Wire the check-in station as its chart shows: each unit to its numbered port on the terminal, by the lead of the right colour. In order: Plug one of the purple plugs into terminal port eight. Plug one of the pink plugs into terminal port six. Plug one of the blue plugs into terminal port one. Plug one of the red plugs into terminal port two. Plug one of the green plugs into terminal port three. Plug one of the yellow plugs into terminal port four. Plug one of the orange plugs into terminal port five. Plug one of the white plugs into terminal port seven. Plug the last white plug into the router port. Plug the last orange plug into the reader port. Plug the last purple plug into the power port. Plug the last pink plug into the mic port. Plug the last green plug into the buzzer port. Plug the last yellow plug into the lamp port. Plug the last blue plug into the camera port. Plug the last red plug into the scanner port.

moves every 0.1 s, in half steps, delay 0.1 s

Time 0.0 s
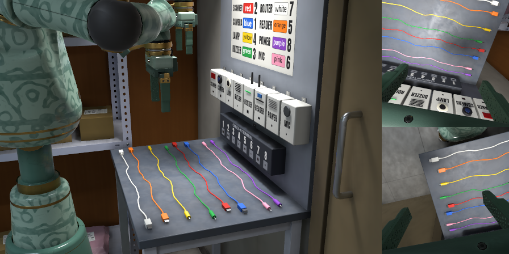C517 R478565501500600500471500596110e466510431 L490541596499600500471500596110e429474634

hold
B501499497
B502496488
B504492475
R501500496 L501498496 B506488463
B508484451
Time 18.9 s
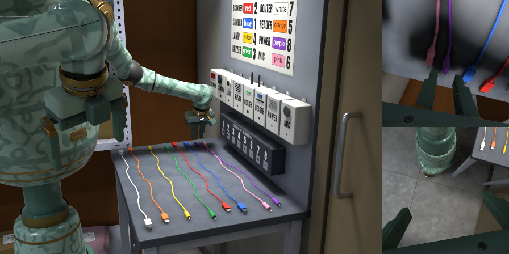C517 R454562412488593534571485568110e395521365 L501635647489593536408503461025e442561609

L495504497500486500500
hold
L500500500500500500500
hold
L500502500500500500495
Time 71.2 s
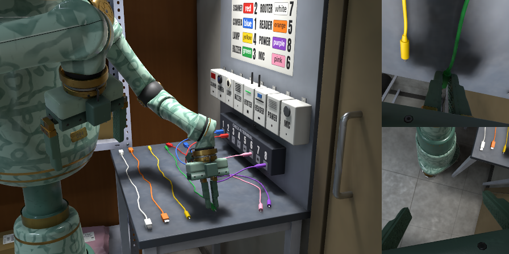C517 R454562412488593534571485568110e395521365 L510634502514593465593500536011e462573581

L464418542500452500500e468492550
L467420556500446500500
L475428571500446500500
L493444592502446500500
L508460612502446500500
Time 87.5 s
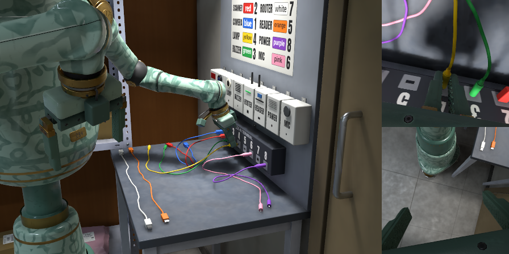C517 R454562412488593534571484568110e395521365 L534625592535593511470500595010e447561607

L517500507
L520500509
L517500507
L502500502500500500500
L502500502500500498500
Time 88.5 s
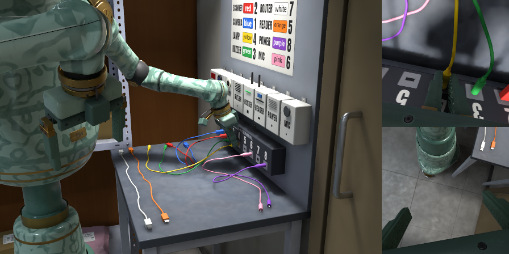C517 R454562412488593534571485568110e395521365 L536625592535593510470501595010e448561607

L496498501
hold
hold
L496498499500500500513
hold
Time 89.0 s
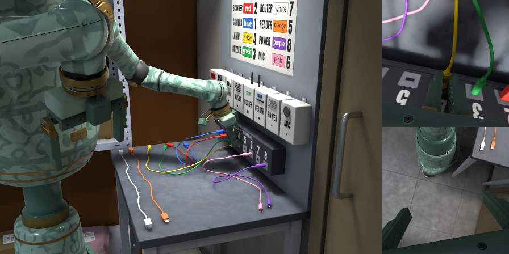C517 R454562412488593534571485568110e395521365 L536625592536593510470501595010e448561607

hold
hold
hold
hold
L483482497
L467466495500498500500
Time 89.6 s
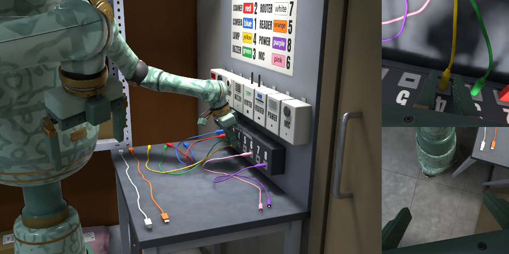C517 R454562412488593534571485568110e395521365 L535625592535593510470501595023e446560608

L455468507500492502500
L447478523500482502503
L427486549500468500500
L408490570502456500500e414492520
L396494580502450500500
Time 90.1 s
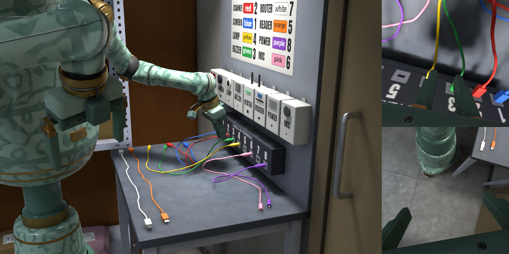C517 R454562412488593534571485568110e395521365 L520618598533593516455501589026e432556615

L394496582502446500504
L393502578502446500500
L394510572502446502500
L393522566502446502500
L388534561500446502500
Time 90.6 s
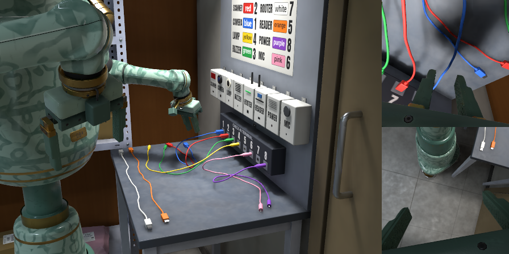C517 R454562412488593534571485568110e395521365 L493618618522593530419501559030e408556613

L384542549500446500500
L387544539502446502500
L383536527502444502500
L379528518502446502500e431504451
L371516507502446502500e424494448
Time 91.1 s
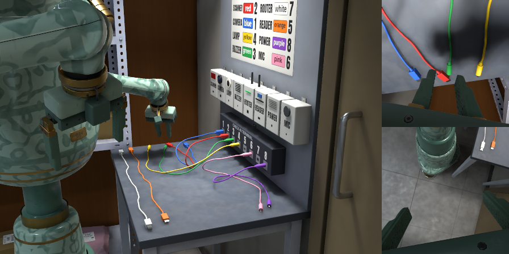C517 R454562412488593534571485568110e395521365 L463628629505593536401501513030e389559601

L372508501502448500500e428502431
L392506499500454500500e443514422
L417512501500462502500
L448524506500476502500
L474534512500488502500
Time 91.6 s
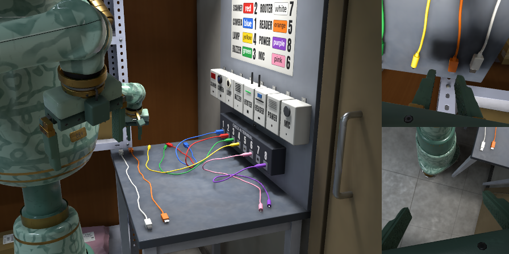C517 R454562412488593534571485568110e395521365 L435631630490593536404500473030e376560586

L489526510
hold
L500500500502500500500
L500498500
hold
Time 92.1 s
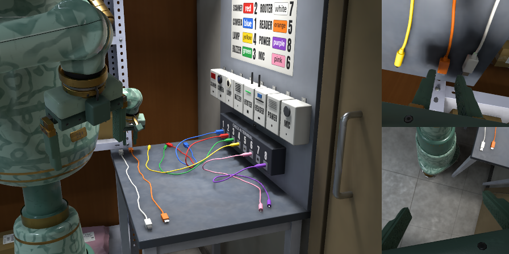C517 R454562412488593534571485568110e395521365 L433636631488593536405500469030e377561586

hold
hold
L501516508500498500500
L504530512500496500500
L504534510
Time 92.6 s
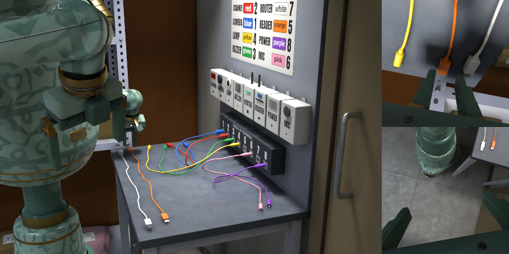C517 R454562412488593534571485568110e395521365 L433639633488593536405500468030e379562586

L503530504
L500524502
L500514500
hold
hold
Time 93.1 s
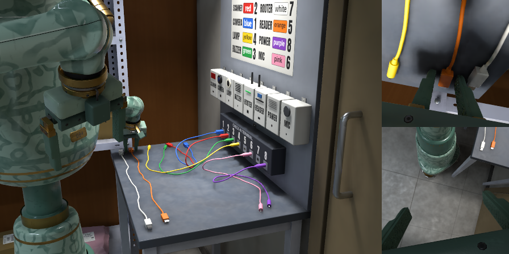C517 R454562412488593534571485568110e395521365 L434644633488592536405500468030e381564586

hold
L500502500498500500470
hold
hold
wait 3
L500476498500502500500
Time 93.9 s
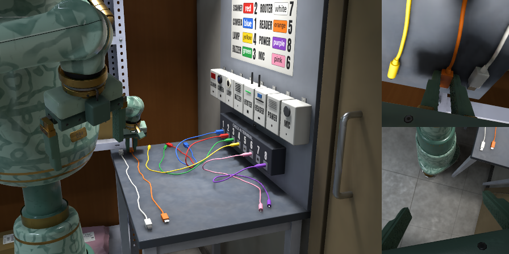C517 R454562412488593534571485568110e395521365 L434644633488593535405500468016e381564586

L502450498500506500500e481478509
L513436496500514500500
L531434493500522500500
L556428485500536500500e502492512
L579420477498548500500e513500516
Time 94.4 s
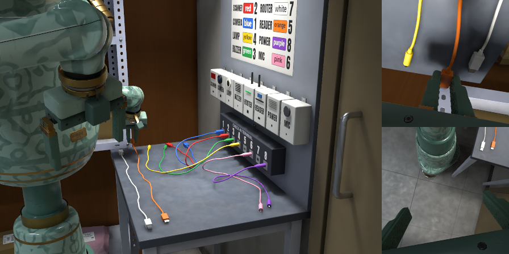C517 R454562412488593534571485568110e395521365 L438630632493593537402500480016e377559589

L592422469500554500500e524496533
L601428459500556500500
L605444446500554500500
L609460435498552500500
L611478425498550500500
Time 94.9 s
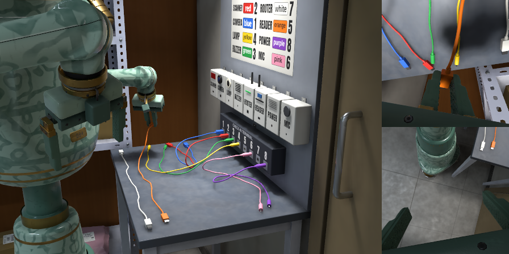C517 R454562412488593534571485568110e395521365 L464612621510593536404500528016e388560599

L610490419500548500500e587520534
L606500418500546500500
L606506416498546500500
L608512417498546498500
L608518419498548498500
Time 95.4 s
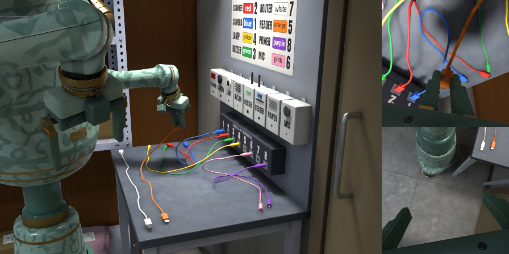C517 R454562412488593533571485568110e395521365 L492611599524593529425499566016e413566605

L607528424498548500500
L605536426498546500500
L604542430498546498500
L595542440498544498500
L578532459498534498500
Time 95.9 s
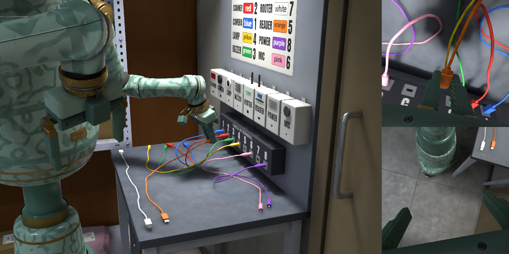C517 R454562412488593533571485568110e395521365 L520620580533593517458499591016e438569601

L561522478498520498500
L550514496
L544508507
L525504506
L509502503
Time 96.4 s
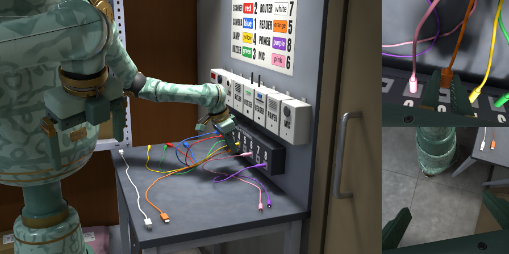C517 R454562412488593534571485568110e395521365 L535625577535593512470500595016e448569597

hold
hold
hold
hold
L503498508
L504496513498500500500
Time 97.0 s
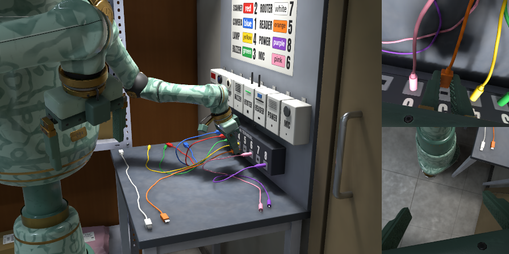C517 R454562412488593534571485568110e395521365 L535625577536593511470500595016e449569597

L508496513
L507500507
L504500501
hold
L500498500
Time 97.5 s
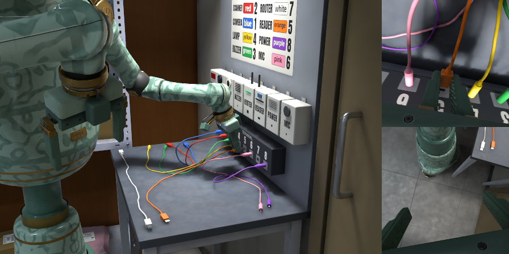C517 R454562412488593534571485568110e395521365 L537625579536593511470501595016e449568598

hold
hold
L504500501
L507500503
L509500503
L509498503
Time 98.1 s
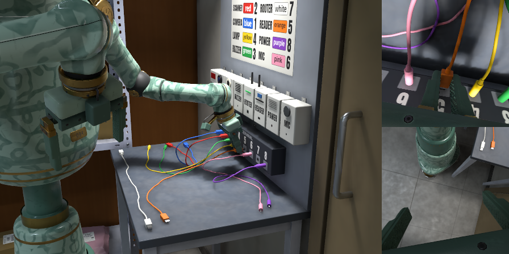C517 R454562412488593534571485568110e395521365 L538625579535593511470501595016e450568597

L511500502
L513500504
L515500506
L517500505
L519500507
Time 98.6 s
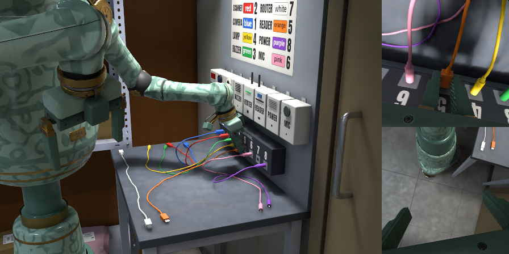C517 R454562412488593534571484568110e395521365 L539625580535593510470501595016e452568597

L517500507
L513500506
hold
L515500506
hold
L513500506
L505500503
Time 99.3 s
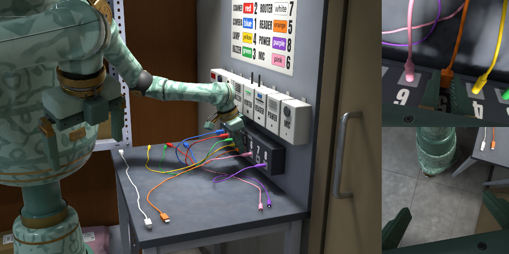C517 R454562412488593534571484568110e395521365 L540625580534593510470500595016e453568596

L496498501500500500500
hold
L496498499
hold
hold
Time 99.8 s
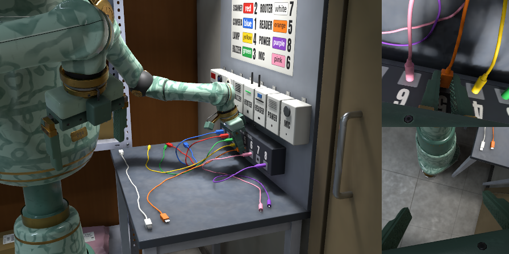C517 R454562412488593534571485568110e395521365 L540625580534593510470500595016e452568597

L498498500
hold
hold
hold
L498498500
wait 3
L498498500500500500512
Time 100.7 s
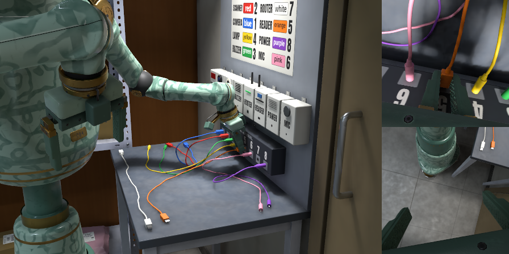C517 R454562412488593534571485568110e395521365 L540625580534593510470501595016e452568597

hold
hold
L500500500
hold
L500500500
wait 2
L488488498
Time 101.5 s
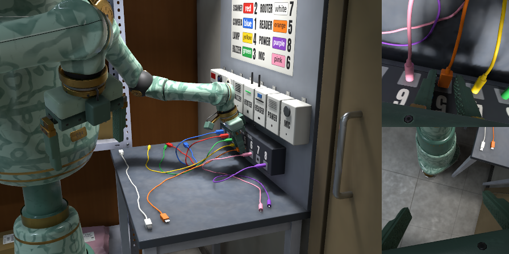C517 R454562412488593534571485568110e395521365 L540625580534593510470500595028e452568597

L471472495
L456464505502494500500
L448468527502488500500
L438474555500480500500
L426478581500472500503
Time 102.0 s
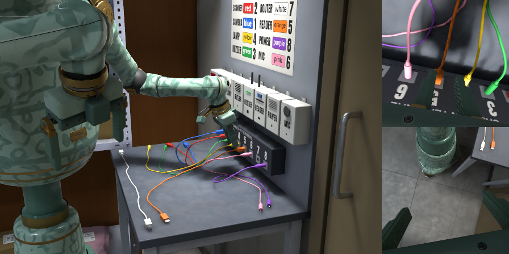C517 R454562412488593534571485568110e395521365 L530618583534593513465500594028e443565604

L416484595500466500500
L409490598500464500500e407484527
L402498593500462500500e403492512
L397508586502458502500
L392518581502454502500
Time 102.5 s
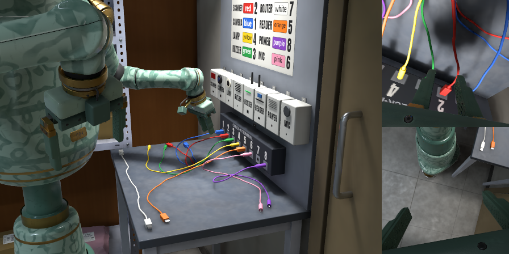C517 R454562412488593534571485568110e395521365 L507615607529593522438501578031e418562610

L389526575502452500500
L383532568502450500500
L383534562502450502500
L377534551502450502500
L374532537502450500500
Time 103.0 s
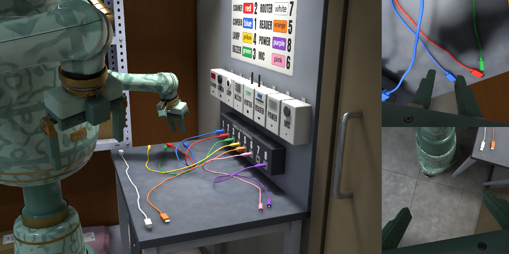C517 R454562412488593534571485568110e395521365 L478623625517593532411500545031e395562602

L370528521502448500500
L367522504502446502500e423494436
L366516488502446502500
L368514475502446502500
L384512472500452502500
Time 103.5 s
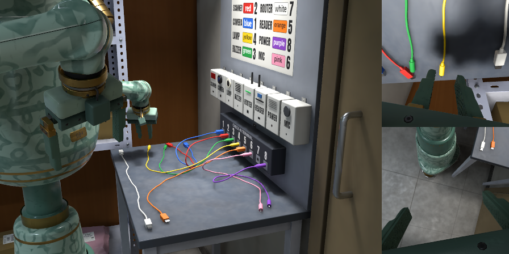C517 R454562412488593534571485568110e395521365 L443629627500593537400500499031e375560583

L409514476500460500500
L438522492500470500500
L463534506500482502500
L483532509
L495516505
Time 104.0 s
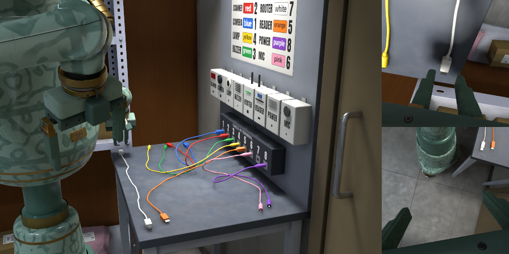C517 R454562412488593534571485568110e395521365 L425635624489593536404500471031e370560574

hold
L500498500
hold
L501508504500498500500
L504524510e512506510
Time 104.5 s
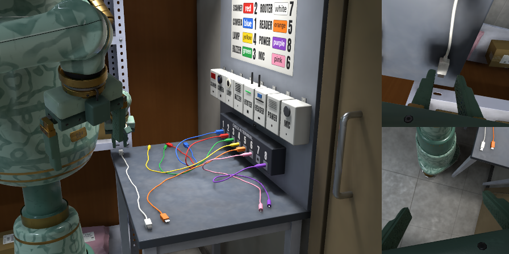C517 R454562412488593534571485568110e395521365 L424636624488593536404499470031e370561574

L506532511500498500500e514510512
L503532506e513510506
L500526502
L500518500
L500510500
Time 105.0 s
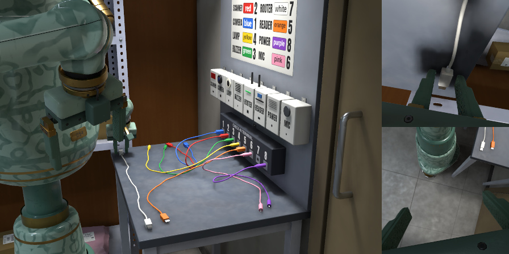C517 R454562412488593534571485568110e395520365 L425644626488593536405499470031e374563576

hold
hold
L500502500500500500469
hold
hold
hold
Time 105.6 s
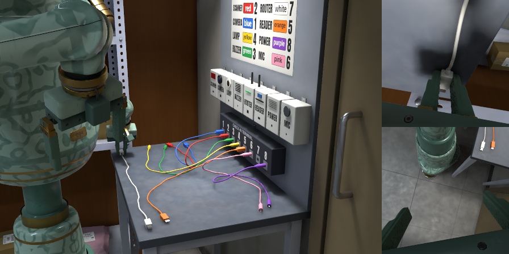C517 R454562412488593534571485568110e395520365 L425644626488593536405500470016e374563576

hold
hold
L500478500500502500500
L502452500500504500500
L516436499500512500500
L536434500500520500500
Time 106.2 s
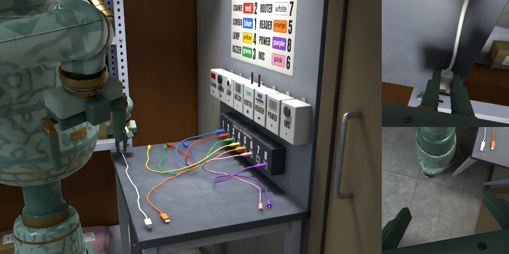C517 R454562412488593534571485568110e395520365 L426637626489593536404500472016e371560576

L569430499498532500500e512500524
L593428499498540500500e528512534
L607428497500544500500
L612432490500546500500
L615444475500548500500
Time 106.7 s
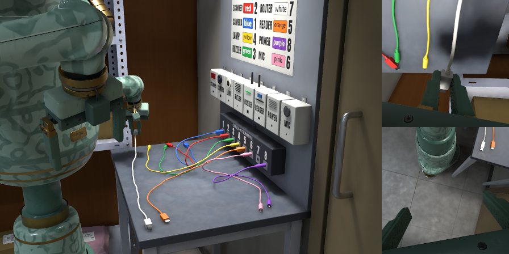C517 R454562412488593534571485568110e395521365 L447619625501593538400500505016e379562587

L617458460500546500500
L617474444500546500500e575520547
L613486435500544500500e579522538
L610498427500544498500e583524527
L607504424500542498500e588526518
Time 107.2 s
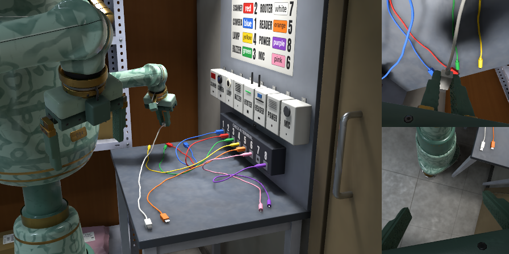C517 R454562412488593534571485568110e395521365 L477611612516592534410499545016e399568597

L604508420500540498500e591524511
L602510416498540500500e594520505
L599512413498540500500e593516497
L593516410498540498500e589514489
L588520404500536498500e588518479
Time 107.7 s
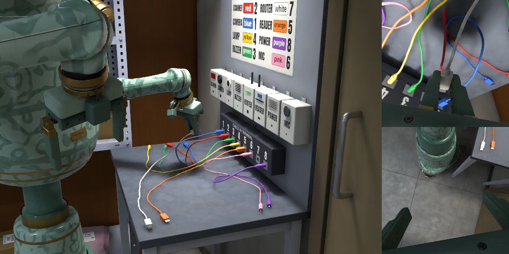C517 R454562412488593533571485568110e395520365 L504614590527592526432499574016e424573598

L583524401498532498500
L578526398498530498500
L574530395498532498500
L566532396498532500500
L561530405498528500500
